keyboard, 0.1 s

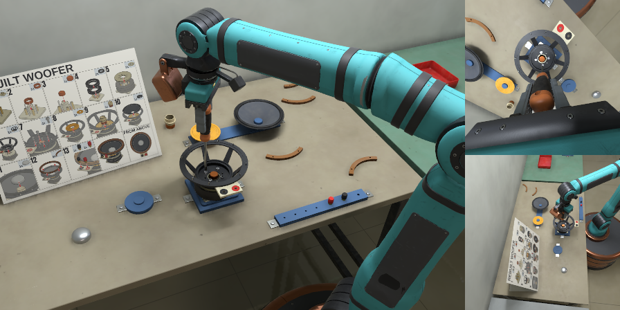R -47 678 886, 0 100 1, -27 1 -96, 33. Camera 901, 2 66 75, 100 -3 0

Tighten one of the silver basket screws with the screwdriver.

> s1 q12 x10
